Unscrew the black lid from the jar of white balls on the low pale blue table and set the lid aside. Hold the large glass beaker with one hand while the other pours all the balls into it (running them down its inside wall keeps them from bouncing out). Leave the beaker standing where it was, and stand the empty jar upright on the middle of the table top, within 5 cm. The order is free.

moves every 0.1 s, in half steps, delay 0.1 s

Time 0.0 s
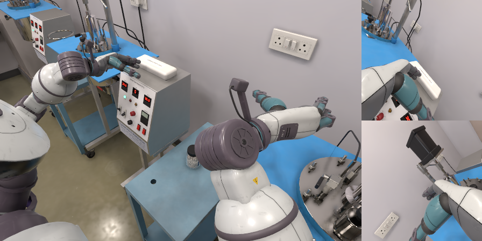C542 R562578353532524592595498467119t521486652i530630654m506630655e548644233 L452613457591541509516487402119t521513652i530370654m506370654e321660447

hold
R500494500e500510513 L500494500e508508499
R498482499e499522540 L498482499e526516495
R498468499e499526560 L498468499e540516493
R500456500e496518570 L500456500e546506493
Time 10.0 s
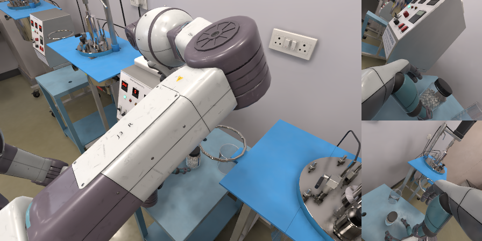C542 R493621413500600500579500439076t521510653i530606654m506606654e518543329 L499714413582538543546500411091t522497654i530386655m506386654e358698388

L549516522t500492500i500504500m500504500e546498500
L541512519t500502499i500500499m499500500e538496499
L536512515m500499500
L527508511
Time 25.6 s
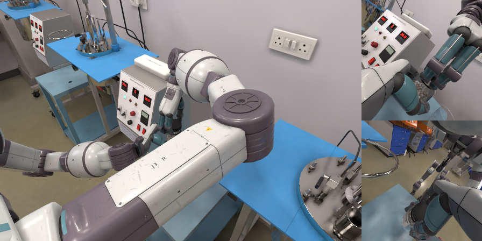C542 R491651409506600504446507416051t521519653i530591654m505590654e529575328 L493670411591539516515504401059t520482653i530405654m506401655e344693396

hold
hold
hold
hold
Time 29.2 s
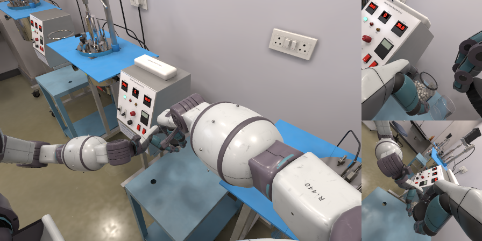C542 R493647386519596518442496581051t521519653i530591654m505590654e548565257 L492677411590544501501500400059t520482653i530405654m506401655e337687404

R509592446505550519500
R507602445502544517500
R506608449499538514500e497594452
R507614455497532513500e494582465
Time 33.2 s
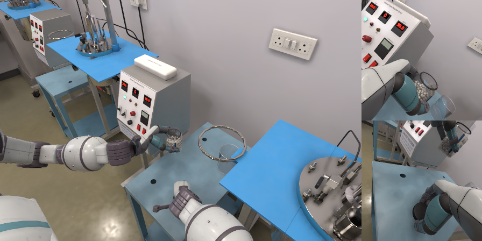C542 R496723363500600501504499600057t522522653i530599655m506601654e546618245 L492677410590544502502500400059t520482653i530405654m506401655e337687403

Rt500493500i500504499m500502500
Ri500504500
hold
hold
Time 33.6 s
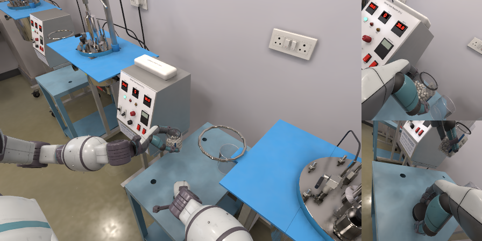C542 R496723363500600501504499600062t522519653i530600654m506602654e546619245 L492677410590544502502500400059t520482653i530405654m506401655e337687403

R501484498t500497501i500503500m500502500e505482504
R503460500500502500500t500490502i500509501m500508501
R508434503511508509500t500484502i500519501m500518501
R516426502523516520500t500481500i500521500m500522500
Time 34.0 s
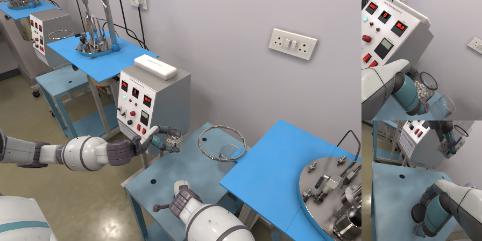C542 R497719363500600501505499600073t521511654i530605655m506605654e547616244 L492677411590544502502500400059t520482653i530405654m506401655e337687403

R528438506534528528500t500484498i500512499
R537458511537534531500i500506498e470530411 L500498497
R540478513535536530500i500503499e469540428
R539486515532534527500e468546443
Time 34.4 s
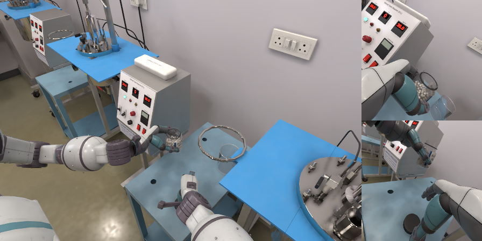C542 R500707365485597521523482596114t521491653i530624655m506627655e543617229 L492677410590544502502500400059t520482653i530405654m506401655e336687404

R536492515529534525500 L499498502
R535494517527536524500
R538498516529536522500
R541500519529538522500
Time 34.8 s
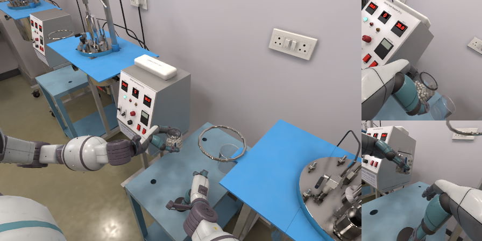C542 R508704370476587544548471583117t521489653i530627654m506627654e537627219 L492677411590544501502500400059t520482653i530405654m506401655e337687404

R543500520529540522500
R546502523530542523500e448586485
R547504524533546523500e445592493
R553506526533550523500
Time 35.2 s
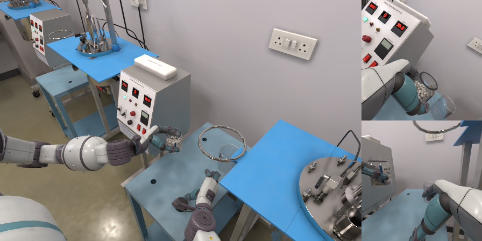C542 R516703374478573565573468561117t521489653i530627654m506627654e528642214 L492677411590544501502500400059t520482653i530405654m506401655e336687404

R555510530533550523500
R558510532533550523500 L500498500
R558512532533552523500e431604540
R562510535533552523500e433600554
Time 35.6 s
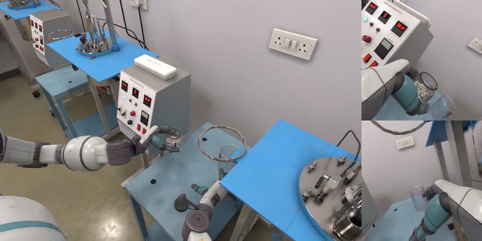C542 R528704381492554584592472527117t521489653i530627654m506627654e516661216 L492677411590544501502500400059t520482653i530405654m506401655e337687404

R562510540533550523500e416608567
R563514543531544522500e395618573
R559516541529536522500e385612578
R550516536524526518500e398588570
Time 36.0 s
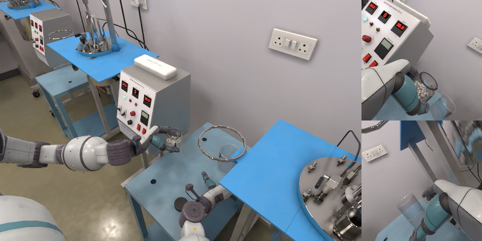C542 R542705389513534593599487491117t521489653i530627654m506627654e501681228 L492677411590544502502500400059t520482653i530405654m506401655e337687403

R535510527516514515500e431554553
R519508517510506510500e463528532
hold
hold
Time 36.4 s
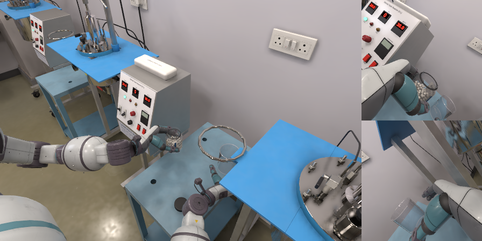C542 R550707394520525595598499480117t521489653i530627654m506627654e487693238 L492677411590544502502500400059t520482653i530405654m506401655e337687403

hold
hold
hold
hold
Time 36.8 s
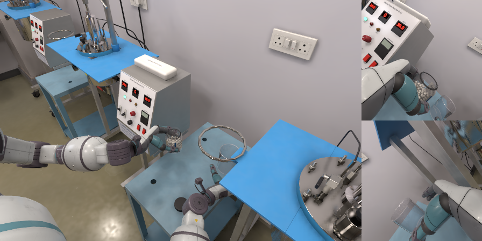C542 R550707395520524595598500479117t521489653i530627654m506627654e486694239 L492677411590544502502500400059t520482653i530405654m506401655e337687403

hold
hold
hold
hold
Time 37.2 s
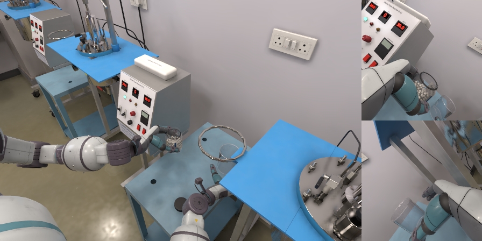C542 R550707395521524595598500479117t521489653i530627654m506627654e486694239 L492677411590544502502500400059t520482653i530405654m506401655e337687403

hold
hold
hold
hold
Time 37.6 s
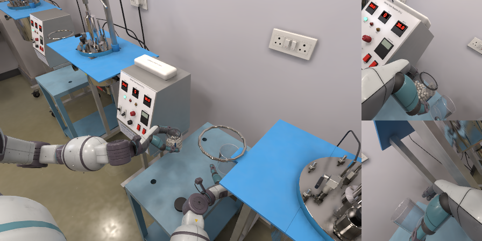C542 R550707395521524595598500479117t521489653i530627654m506627654e486694239 L492677411590544502502500400059t520482653i530405654m506401655e337687403

hold
hold
hold
hold
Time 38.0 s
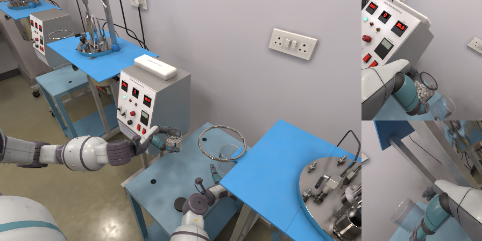C542 R550707395521524595598500479117t521489653i530627654m506627654e486694239 L492677411590544502502500400059t520482653i530405654m506401655e337687403

hold
hold
hold
hold
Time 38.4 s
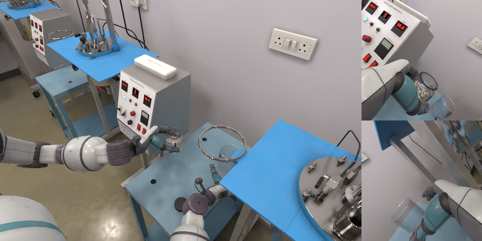C542 R550707395521524595598500479117t521489653i530627654m506627654e486694239 L492677411590544502502500400059t520482653i530405654m506401655e337687403

hold
hold
hold
hold
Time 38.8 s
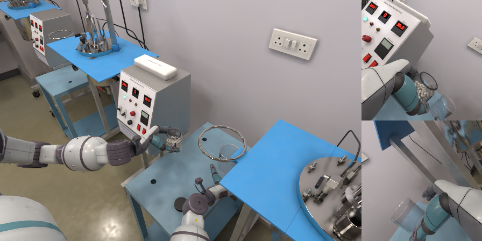C542 R550707395521524595598500479117t521489653i530627654m506627654e486694239 L492677411590544502502500400059t520482653i530405654m506401655e337687403

hold
hold
hold
hold
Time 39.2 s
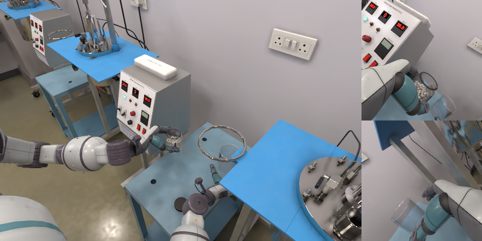C542 R550707395521524595598500479117t521489653i530627654m506627654e486694239 L492677411590544502502500400059t520482653i530405654m506401655e337687403

hold
hold
hold
hold
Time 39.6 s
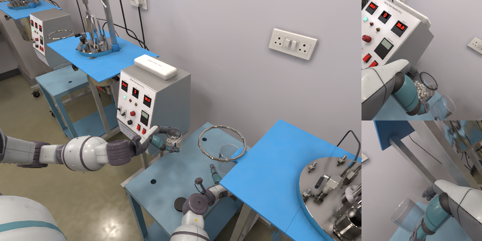C542 R550707395521524595598500479117t521489653i530627654m506627654e486694239 L492677411590544502502500400059t520482653i530405654m506401655e337687403

hold
hold
hold
hold
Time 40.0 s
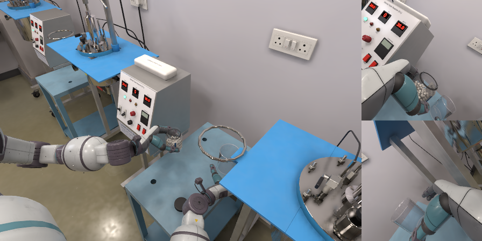C542 R550707395521524595598500479117t521489653i530627654m506627654e486694239 L492677411590544502502500400059t520482653i530405654m506401655e337687403

hold
hold
hold
hold
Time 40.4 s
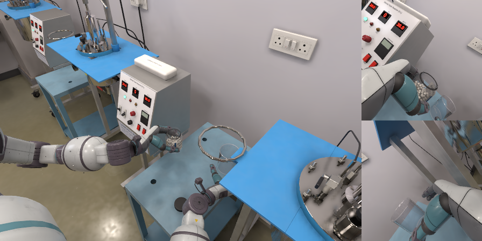C542 R550707395521524595598500479117t521489653i530627654m506627654e486694239 L492677411590544502502500400059t520482653i530405654m506401655e337687403

hold
hold
hold
hold
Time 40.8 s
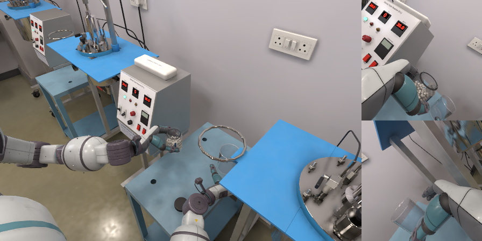C542 R550707395521524595598500479117t521489653i530627654m506627654e486694239 L492677411590544502502500400059t520482653i530405654m506401655e337687403

hold
hold
hold
hold
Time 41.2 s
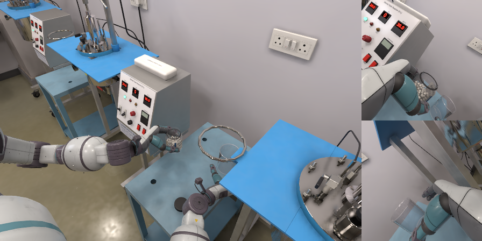C542 R550707395521524595598500479117t521489653i530627654m506627654e486694239 L492677411590544502502500400059t520482653i530405654m506401655e337687403

hold
hold
hold
hold
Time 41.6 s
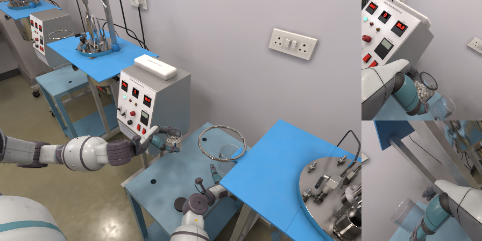C542 R550707395521524595598500479117t521489653i530627654m506627654e486694239 L492677411590544502502500400059t520482653i530405654m506401655e337687403

hold
hold
hold
hold
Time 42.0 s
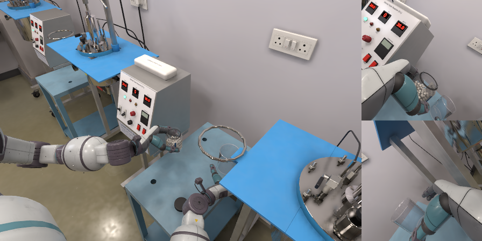C542 R550707395521524595598500479117t521489653i530627654m506627654e486694239 L492677411590544502502500400059t520482653i530405654m506401655e337687403

hold
hold
hold
hold
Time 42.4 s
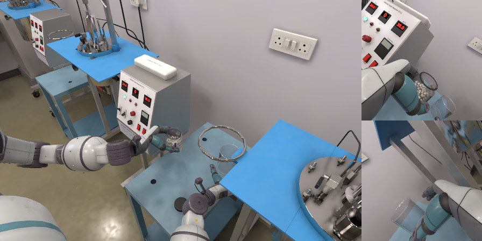C542 R550707395521524595598500479117t521489653i530627654m506627654e486694239 L492677411590544502502500400059t520482653i530405654m506401655e337687403

hold
hold
hold
hold
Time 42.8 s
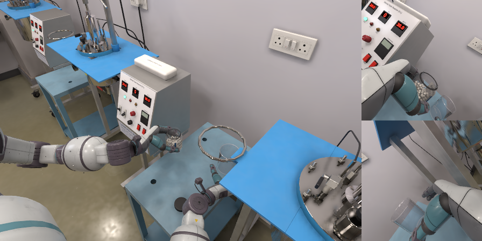C542 R550707395521524595598500479117t521489653i530627654m506627654e486694239 L492677411590544502502500400059t520482653i530405654m506401655e337687403

hold
hold
hold
hold
